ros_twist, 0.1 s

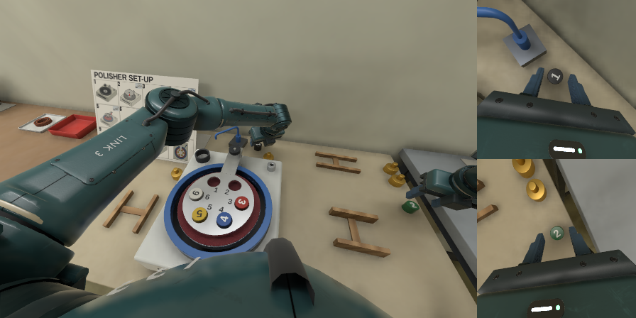R 478 -434 842, 33 -9 -94, -27 -96 0, 48. L 657 49 821, 46 26 -85, 50 -87 1, 48. Base. Head 12 45. Camera 109 17 1266, 69 15 -71, 21 -98 0

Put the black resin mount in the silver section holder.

right_twist: {linear: {x: 0.000, y: 0.000, z: 0.000}, angular: {x: 0.00, y: 0.00, z: 0.00}}
right_gripper: {position: 0.048}
left_twist: {linear: {x: 0.000, y: -0.001, z: -0.018}, angular: {x: 0.00, y: 0.00, z: 0.00}}
left_gripper: {position: 0.048}
cmd_vel: {linear: {x: 0.000, y: 0.000}, angular: {z: 0.00}}
head: {pan: 0.00, tilt: 0.00}
